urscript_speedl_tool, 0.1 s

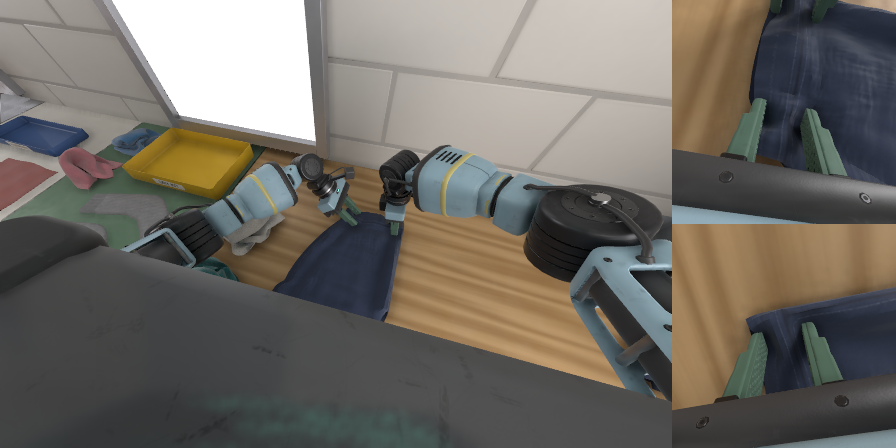R 178 551 380, 16 99 -5, -30 0 -95, 34. L 57 548 412, 64 74 -19, -30 1 -95, 34. Base. Head 15 55. Camera 1368, 0 82 57, 100 0 0

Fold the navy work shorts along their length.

speedl(in_tool([-0.001, 0.005, -0.001, 0.00, 0.00, 0.00]), a=5) # right
rq_move(190) # right
speedl(in_tool([0.001, 0.008, 0.004, 0.00, 0.00, 0.00]), a=5) # left
rq_move(190) # left
set_base([0.000, 0.000, 0.00])
set_head([0.00, 0.00])
